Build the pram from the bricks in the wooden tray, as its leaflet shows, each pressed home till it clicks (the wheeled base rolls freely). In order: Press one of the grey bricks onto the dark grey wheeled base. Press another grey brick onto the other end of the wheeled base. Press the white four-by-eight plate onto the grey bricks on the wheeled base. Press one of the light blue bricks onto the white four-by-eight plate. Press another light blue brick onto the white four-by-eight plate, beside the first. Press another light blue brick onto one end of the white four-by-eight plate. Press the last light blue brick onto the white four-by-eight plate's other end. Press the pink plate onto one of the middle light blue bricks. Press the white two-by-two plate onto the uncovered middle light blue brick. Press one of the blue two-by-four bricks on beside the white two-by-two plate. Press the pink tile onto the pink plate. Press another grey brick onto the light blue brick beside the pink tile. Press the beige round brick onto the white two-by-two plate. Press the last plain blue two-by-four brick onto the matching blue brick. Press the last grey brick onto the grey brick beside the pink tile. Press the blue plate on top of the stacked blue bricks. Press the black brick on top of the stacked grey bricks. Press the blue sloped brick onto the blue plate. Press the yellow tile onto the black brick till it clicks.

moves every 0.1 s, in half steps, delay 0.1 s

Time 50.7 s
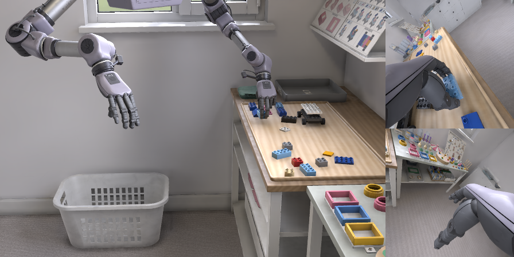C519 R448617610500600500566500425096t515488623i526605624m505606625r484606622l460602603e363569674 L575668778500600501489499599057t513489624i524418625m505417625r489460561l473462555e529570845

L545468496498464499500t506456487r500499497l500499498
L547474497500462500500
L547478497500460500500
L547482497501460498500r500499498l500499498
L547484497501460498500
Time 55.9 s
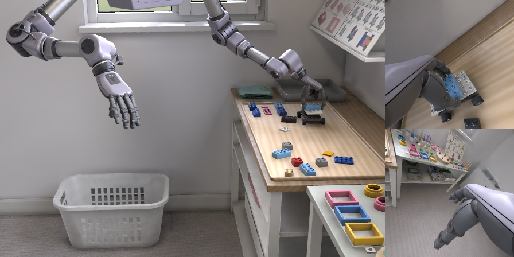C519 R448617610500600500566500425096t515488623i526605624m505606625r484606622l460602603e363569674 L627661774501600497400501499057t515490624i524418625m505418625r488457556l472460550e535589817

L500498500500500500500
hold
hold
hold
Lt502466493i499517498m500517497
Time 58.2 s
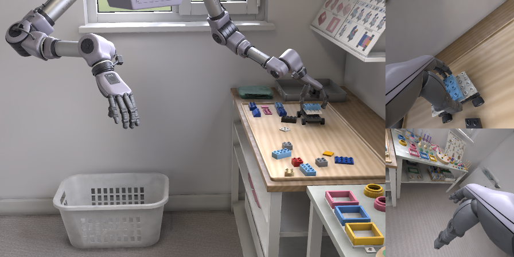C519 R448617610500600500566500425096t515488623i526605624m505606625r484606622l460602603e363569674 L628661774501600497400501499075t515498624i525408626m505409625r489460566l473463559e536589817

L500476500
L498460504500496500500
L491462518500484500500
L482476531500472500500
L477488540502464501500
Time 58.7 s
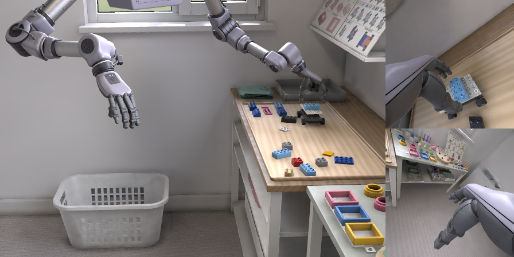C519 R448617610500600500566500425096t515488623i526605624m505606625r484606622l460602603e363569674 L626653777501600497400501491075t515498624i525408626m505409625r489460566l473463559e536586822

L477494540502464501500
L478498538502464501500
L477500542502462501500
L477502540500464500500
L479502541502464501500
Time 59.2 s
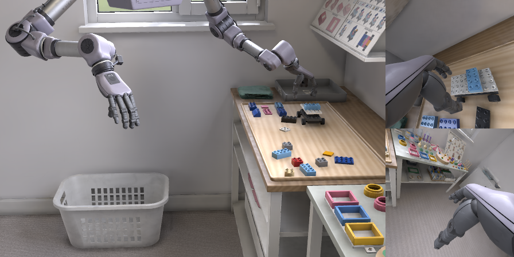C519 R448617610500600500566500425096t515488623i526605624m505606625r484606622l460602603e363569674 L620652788502600498409501458075t515498624i525408626m505409625r489460566l473463559e534584828

L480504539501464503500
L478504538501464503500
L477504542502464501500
L478506538502464501500
L478508538502464501500
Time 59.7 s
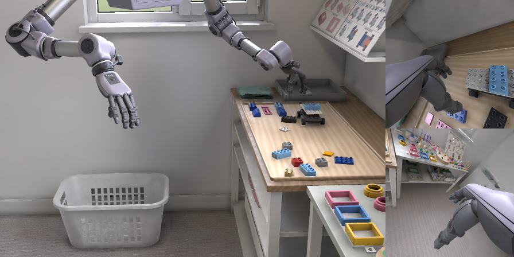C519 R448617610500600500566500425096t515488623i526605624m505606625r484606622l460602603e363569674 L614653799502600499429500430075t515498624i525408626m505409625r489460566l473463559e533582830

L478508538500464500500
L478508543500464500500
L478510543501464503500
L478512538501464503500
L478512538502464501500
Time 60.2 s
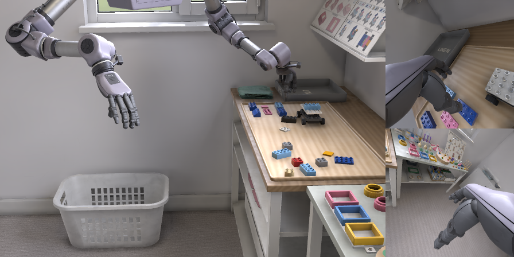C519 R448617610500600500566500425096t515488623i526605624m505606625r484606622l460602603e363569674 L608656809501600499456500410075t515498624i525408626m505409625r489460566l473463559e533581832

L479514541502462501500
L479516541501464503500
L479522541499464502500
L478526538500466500500
L483530529500474500500
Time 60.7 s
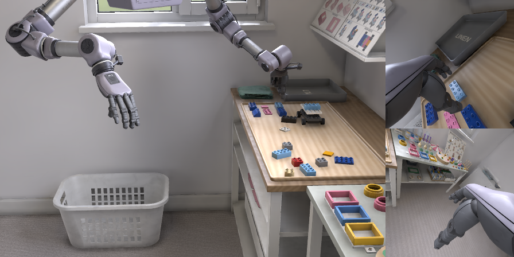C519 R448617610500600500566500425096t515488623i526605624m505606625r484606622l460602603e363569674 L602661821500600500489500401075t515498624i525408626m505409625r489460566l473463559e534579834

L488532519499482502500
L495520509
L499506502502498501500
hold
hold
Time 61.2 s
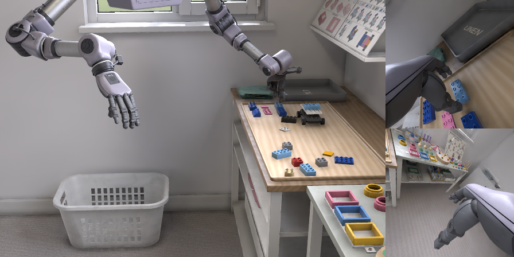C519 R448617610500600500566500425096t515488623i526605624m505606625r484606622l460602603e363569674 L600666824500600500500500400075t515498624i525408626m505409625r489460566l473463559e534581831

Lt500499500i500501500
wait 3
L503512499
L504524500498498499500
L503534499
L502536501
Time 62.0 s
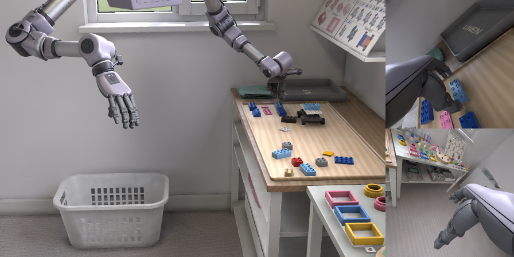C519 R448617610500600500566500425096t515488623i526605624m505606625r484606622l460602603e363569674 L601668824500600500501500400073t515497624i524409626m505409625r489460566l473463559e534583829

L501532498
L500522500
L500512500
hold
L500500500
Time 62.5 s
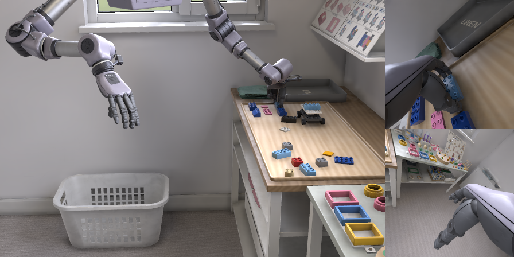C519 R448617610500600500566500425096t515488623i526605624m505606625r484606622l460602603e363569674 L601675824500600499501499400073t515497624i524409626m505409625r489460566l473463559e533587823

hold
Lt500497500i500501500m500502500
Lt500494500i500504500m500505500
Lt500494500i500504500m500505500
Lt500494500i500505500m500505500
Lt500495500i500505500m500505500
Lt500495500i500505500m500505500
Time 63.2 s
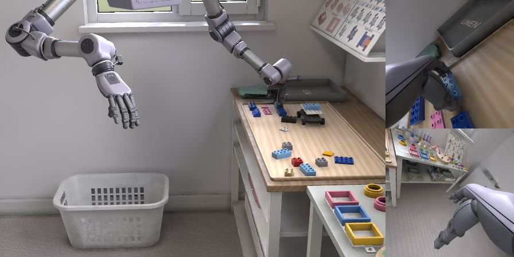C519 R448617610500600500566500425096t515488623i526605624m505606625r484606622l460602603e363569674 L601675824500600499501499400063t515491624i524414625m505414625r489460566l473463559e533587823

Lt500492500i500503500m500503500
Lt501475497i499510499m500510498r500500498l500499498
Lt503460491i499518498m500518496r500500497l500500497
Lt504457488i498521497m500521495
L500496500t504456487i498523497m500523494r500500497l500500498
L500478500r500500497l500500498
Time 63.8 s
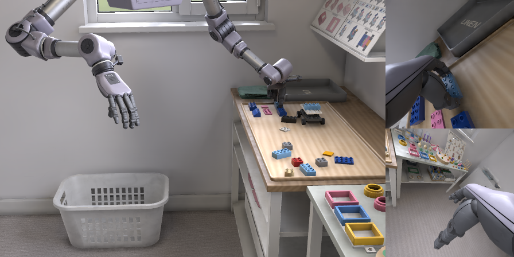C519 R448617610500600500566500425096t515488623i526605624m505606625r484606622l460602603e363569674 L601675824500600499501499400057t515488624i524416625m505416625r489460563l473462557e533587823

L503458499502502501500l500500498
L507444490502512501500t505457487r500500497l500500498
L514438476500524500500
L518450469500532500500r500499497l500499498
L521464468500536500500
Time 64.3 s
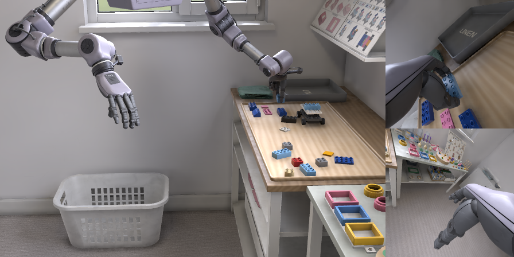C519 R448617610500600500566500425096t515488623i526605624m505606625r484606622l460602603e363569674 L603664822500600500492500400057t514488624i524416625m505416625r489460559l473462554e534581831

L522472466500536500500
L522476466499536502500r500499498l500499499
L522480466499536502500
L521484468500536500500
L521486468498536499500r500499500l500499499
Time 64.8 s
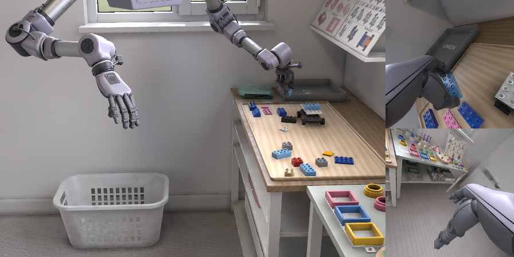C519 R448617610500600500566500425096t515488623i526605624m505606625r484606622l460602603e363569674 L608656812500600500459500409057t514488624i524416625m505416625r488458556l472461552e534579833

L522486466498536499500
L523486467501536498500
L523488464500536500500
L522490466498536499500
L521492468498536499500
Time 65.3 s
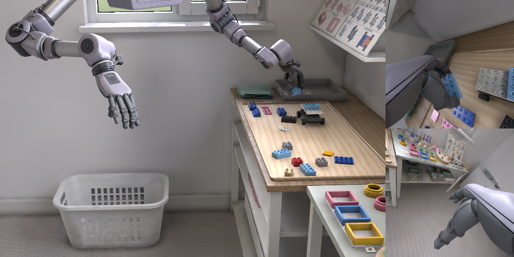C519 R448617610500600500566500425096t515488623i526605624m505606625r484606622l460602603e363569674 L614652803500600500431500427057t514488624i524416625m505416625r488457556l472460551e535579833

L521492468500538500500
L522492466500536500500
L523494467500536500500t506457487
L522496466498536499500
L522498466498536499500
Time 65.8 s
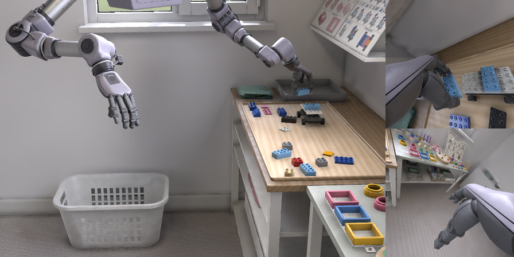C519 R448617610500600500566500425096t515488623i526605624m505606625r484606622l460602603e363569674 L620650794500600501411500455057t515488624i524416625m505416625r488457556l472460551e536579833

L522498466500538500500
L522502466500536500500
L521506468498534499500
L517512471498530499500
L513516479500522500500
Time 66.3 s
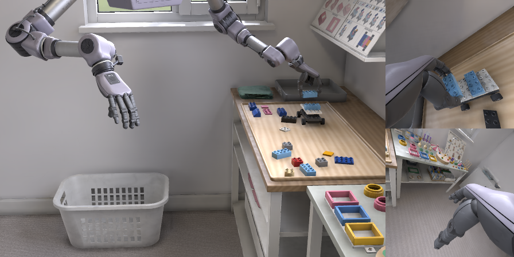C519 R448617610500600500566500425096t515488623i526605624m505606625r484606622l460602603e363569674 L626651785500600500401500487057t516488625i524416625m505416625r488457556l472460551e538580831

L508512488500514500500
hold
L500500500
hold
hold
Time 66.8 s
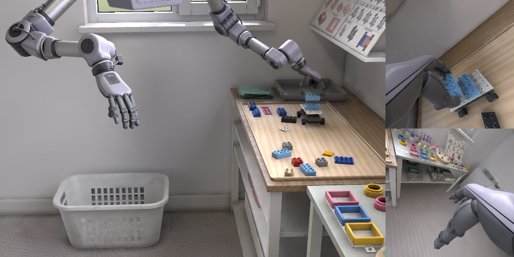C519 R448617610500600500566500425096t515488623i526605624m505606625r484606622l460602603e363569674 L628653782500600500400500499057t516488625i524416625m505416625r488457556l472460551e539581828

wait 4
L496504500498502499500
L490510502496502500500
L492516503
L497518501
L501518498
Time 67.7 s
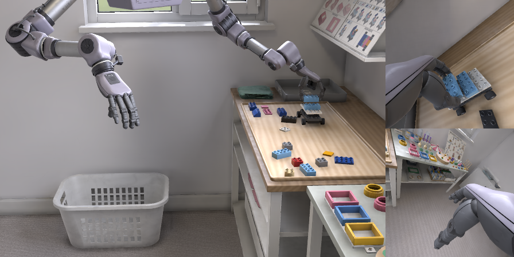C519 R448617610500600500566500425096t515488623i526605624m505606625r484606622l460602603e363569674 L626655783500600498400500499057t516488625i524416625m505416625r488457556l472460551e537582828

L501516498
L501514498
L499512497
L499510497
L500508500
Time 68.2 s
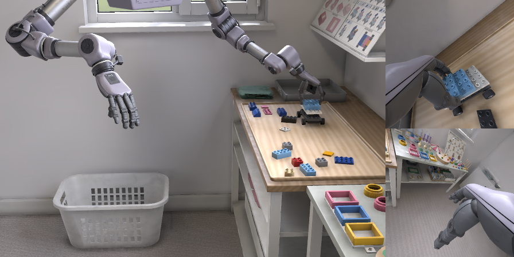C519 R448617610500600500566500425096t515488623i526605624m505606625r484606622l460602603e363569674 L626659782500600498400500499057t516488625i524416625m505416625r488457556l472460551e536584825

L503506499
L503506499
L497512501
L495518502499500502500
L490524502501500503500
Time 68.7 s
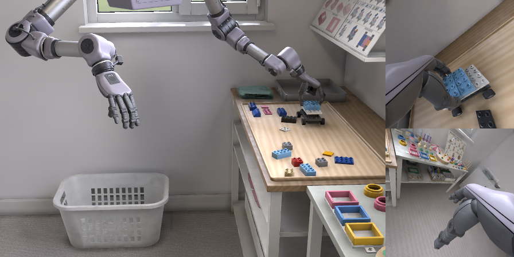C519 R448617610500600500566500425096t515488623i526605624m505606625r484606622l460602603e363569674 L627660782500600498400500500057t516489624i524417625m505417625r488457556l472460551e536585824

L487530503501500503500t503456487m500521495
L487528504
hold
hold
hold
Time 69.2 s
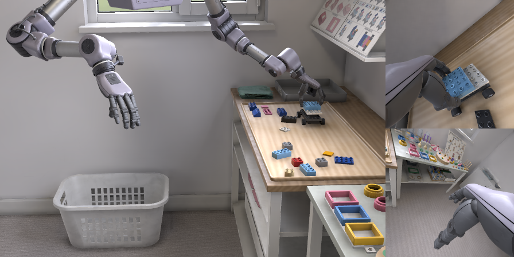C519 R448617610500600500566500425096t515488623i526605624m505606625r484606622l460602603e363569674 L627661781500600498400500500057t516488624i524416625m505417625r488457556l472460551e535586823

L486528506
L484530505
L484530505
L486528506
L492514507
